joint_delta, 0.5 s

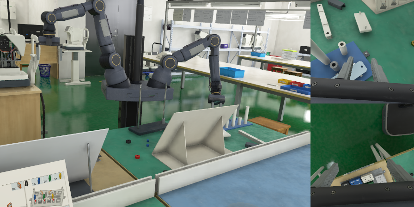R joints 58 -4 -6 92 -9 74 -63, 182 -566 1150, 0 0 -100, 0 100 0, 110. L joints 79 41 -3 108 70 50 15, 277 498 846, 71 -25 -66, -32 -95 0, 40. Torso joints 583. Base. Camera 1974 -493 1389, -92 30 -26, 29 95 7

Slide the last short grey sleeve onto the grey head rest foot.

L530517515487661434502500 B500500500
